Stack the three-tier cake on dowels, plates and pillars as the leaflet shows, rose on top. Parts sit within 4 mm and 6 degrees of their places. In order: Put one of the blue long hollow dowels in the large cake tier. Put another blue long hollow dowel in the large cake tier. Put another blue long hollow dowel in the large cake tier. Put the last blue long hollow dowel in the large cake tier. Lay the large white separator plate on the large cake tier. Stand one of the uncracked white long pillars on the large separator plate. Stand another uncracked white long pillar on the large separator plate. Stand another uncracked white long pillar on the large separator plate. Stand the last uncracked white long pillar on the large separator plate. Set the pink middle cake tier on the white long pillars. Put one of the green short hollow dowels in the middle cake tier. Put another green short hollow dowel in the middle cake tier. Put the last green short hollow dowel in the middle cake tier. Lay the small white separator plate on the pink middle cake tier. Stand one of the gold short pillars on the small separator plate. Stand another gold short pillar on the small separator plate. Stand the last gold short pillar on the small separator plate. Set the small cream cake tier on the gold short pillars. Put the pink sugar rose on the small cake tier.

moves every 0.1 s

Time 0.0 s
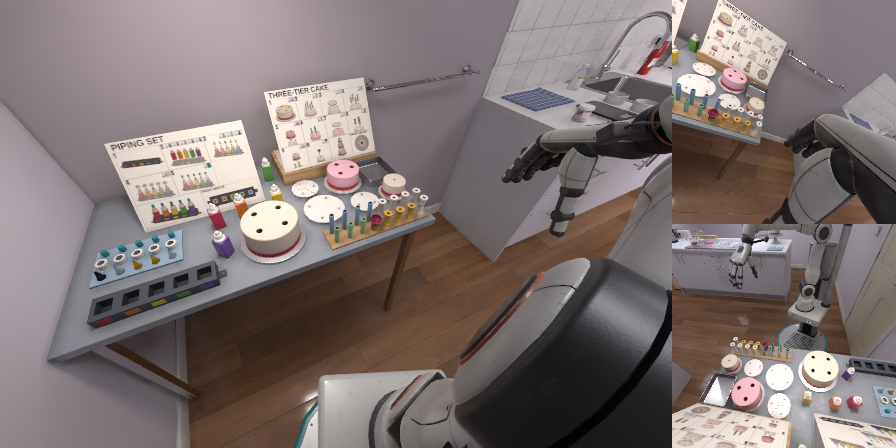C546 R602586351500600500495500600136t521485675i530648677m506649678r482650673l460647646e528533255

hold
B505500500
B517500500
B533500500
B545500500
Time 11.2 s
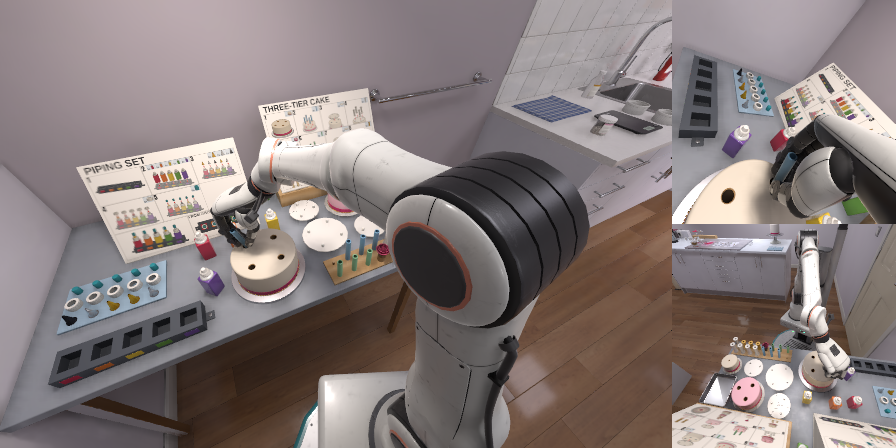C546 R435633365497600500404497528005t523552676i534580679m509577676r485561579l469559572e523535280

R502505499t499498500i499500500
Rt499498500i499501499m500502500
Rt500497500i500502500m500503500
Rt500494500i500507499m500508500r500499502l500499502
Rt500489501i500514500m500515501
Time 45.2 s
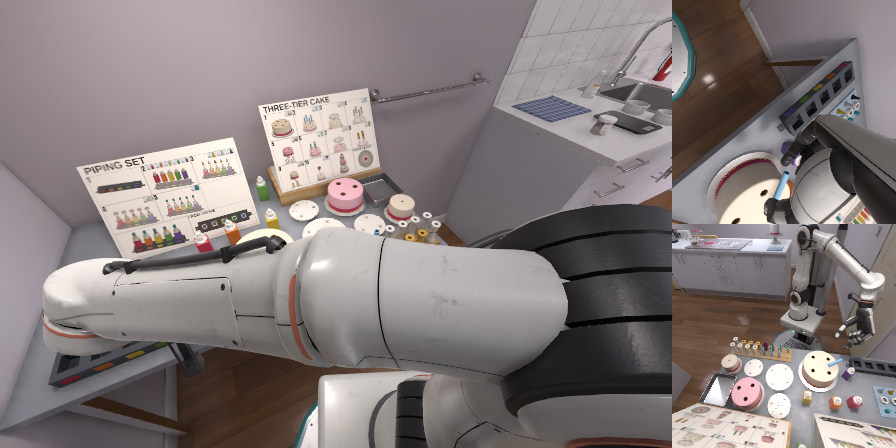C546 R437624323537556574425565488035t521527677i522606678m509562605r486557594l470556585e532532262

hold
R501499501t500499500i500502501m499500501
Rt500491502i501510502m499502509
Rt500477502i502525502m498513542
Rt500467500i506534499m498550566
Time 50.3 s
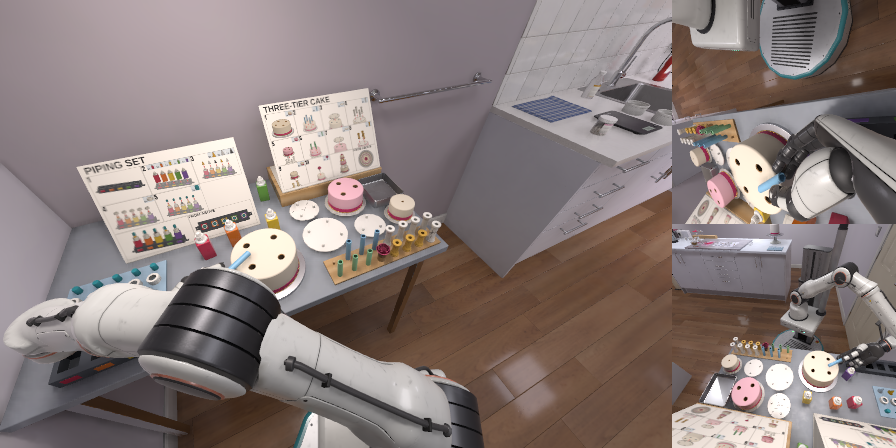C546 R427637339552500585531593480018t521547677i534585678m509586678r486557594l470556585e470563275

R502500500t500501500m500499500
Rt500505498i499497499m500498499r500500498l500500498
Rt500501500i500499500m501500500r499500500l501500500
Rt500504499i500498499m500498499r500500498l500500499
Rt500498501i500500501m500499501r500500501l500500501
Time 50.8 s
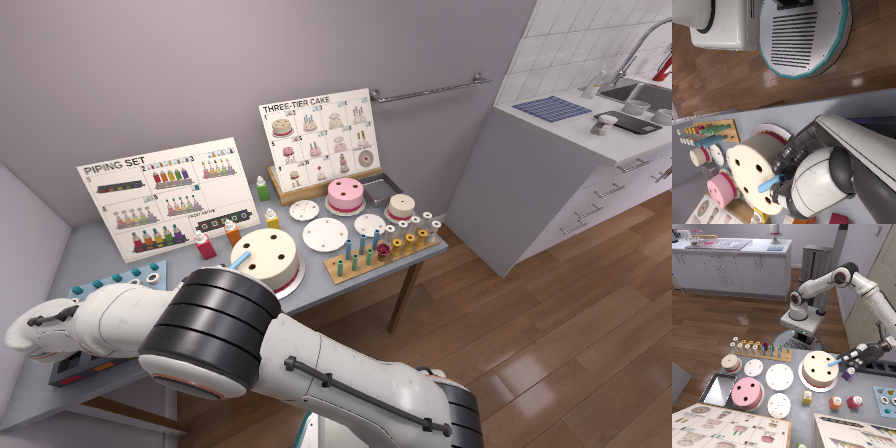C546 R427638339552500585531593480011t522551676i534582677m509584677r486557593l470556584e470563275

Rt500502501i500496501m500496501l500500501
R501499500t500502501i500497501
Rt500504500i500494499m500495500
Rt500500499i500495499m500499499
Rt500505498m499497498r500500499l501500499
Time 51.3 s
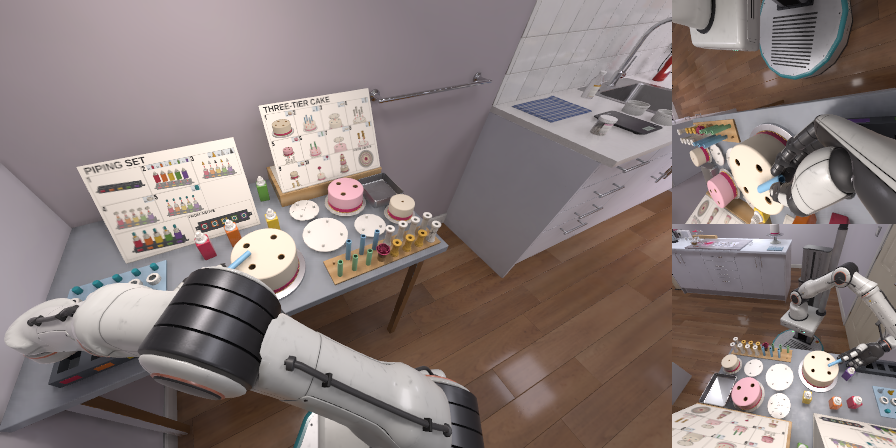C546 R427637339552500585531593480008t521550677i534578678m509581678r486557594l469555585e470563275

Rt501511497i499496499m499496498r500500496l501500496
Rt501515496i498495498m499494498
Rr500500496l501501496
Ri499494497m500493497r500500496l501501496
Rt500511497r500500496
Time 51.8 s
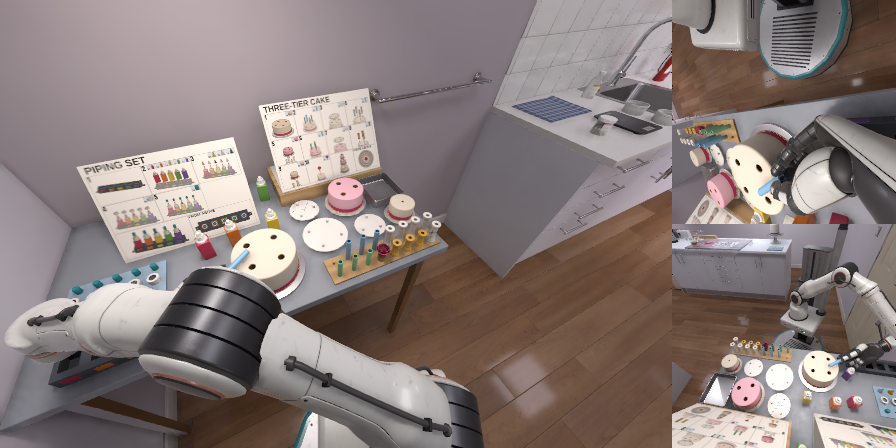C546 R427637339552500585531593480004t522554676i534578678m509580678r486557588l470557579e470563275

Rr500501496l500501497
Ri498494498r500501496l500501497
R501498500
R501497500r500501496l500501497
R501491500
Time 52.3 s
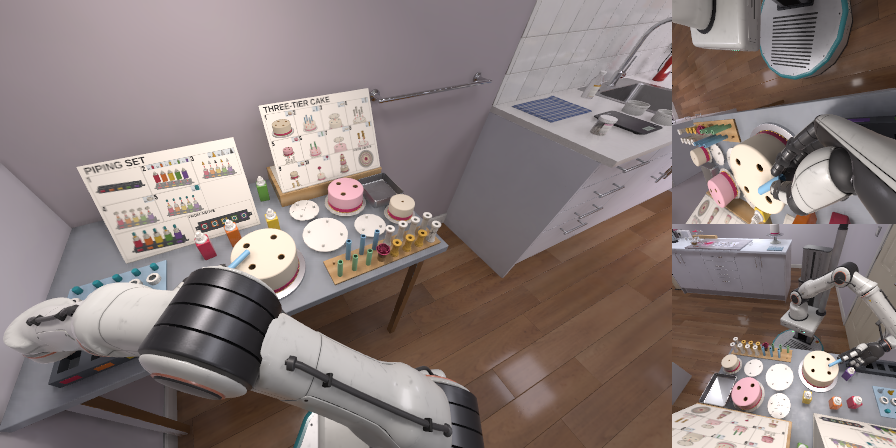C546 R427637339552500585531593480004t522553676i534578678m509580678r486558582l470558574e470563275

R501483500
R501473501499502503500r499502498l500501498
R501464504498505507500
R501464507498508510500
R501474508497510512500r499502499
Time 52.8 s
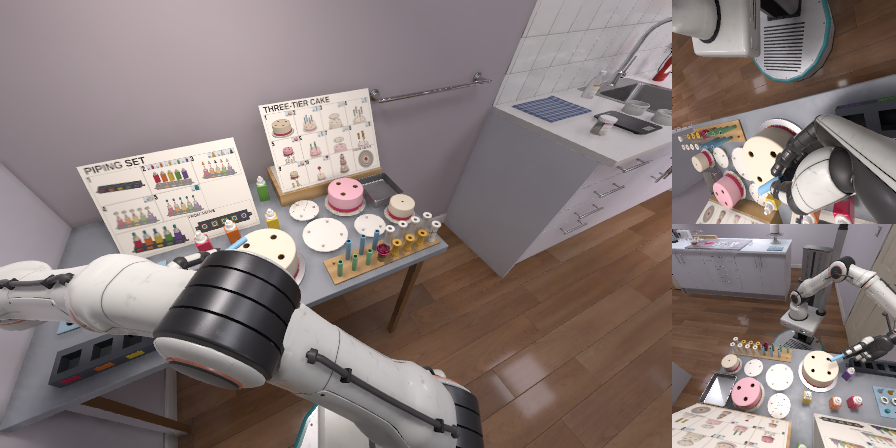C546 R428622341559510581519595475004t522553676i534578678m509580678r486560580l469559572e475557276

R502485509497510513500
R502491509498510513500
R502494508498510513500
R502495508497510513500
R503495508497510513500
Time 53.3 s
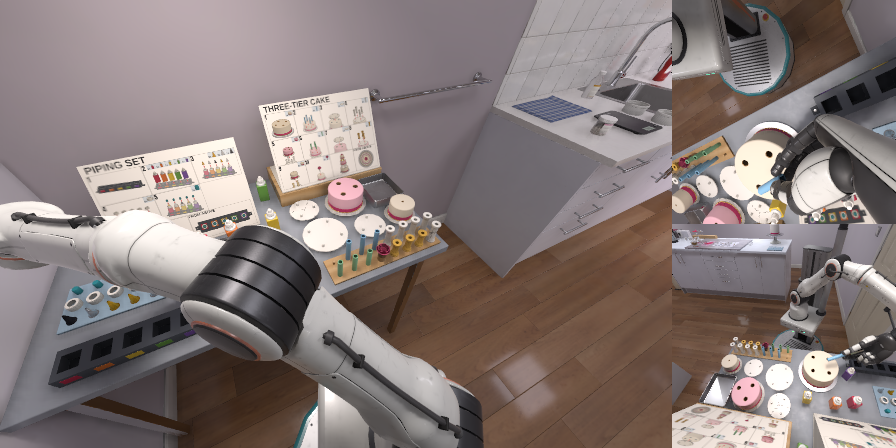C546 R429619345568529567489595469004t522553676i534578678m509580678r485561579l469559572e480554280

R503494510497510514500
R503495509497509514500
R504494509497509514500
R504495508497509514500t499511496
R504495509497510514500
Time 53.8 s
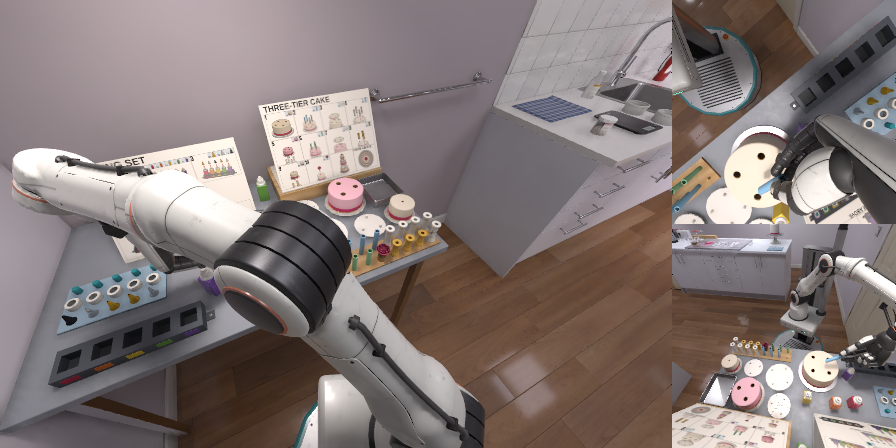C546 R430617349569550552460586469004t522554676i534578678m509580678r485561579l469559572e487550284

R504495508497510514500
R504494509497509514500
R505494509497509514500
R505495509497510514500
R505496508497510514500
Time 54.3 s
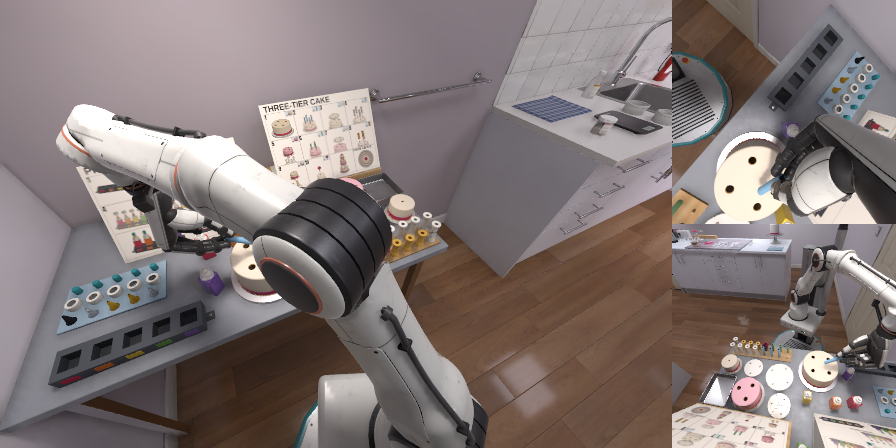C546 R431616353563568537437573474004t522553676i534578678m509580678r485561579l469559572e496545287

R505495508497509514500
R505494508497509514500
R505495508497510514500
R506496508498510514500
R506496509498510514500
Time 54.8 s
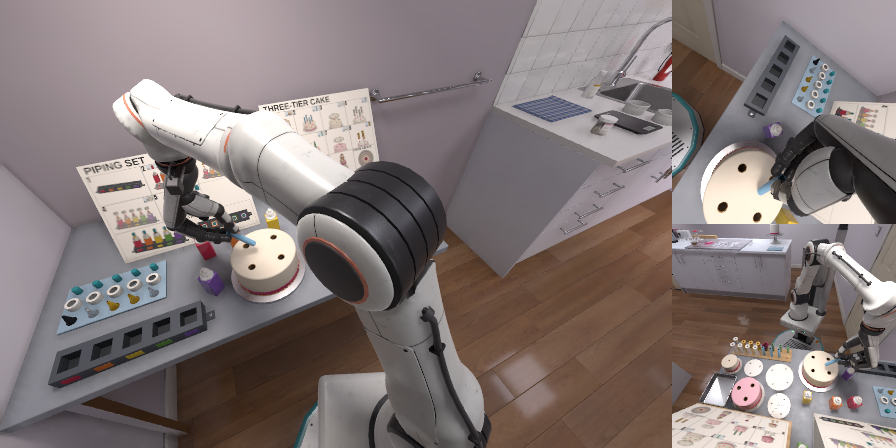C546 R432615357548585521415551486004t522553676i534578678m509580678r485561579l469559572e506541286

R506496508497510514500
R506496508497509514500
R507496508497509514500
R507496508497510514500
R506497508498510514500
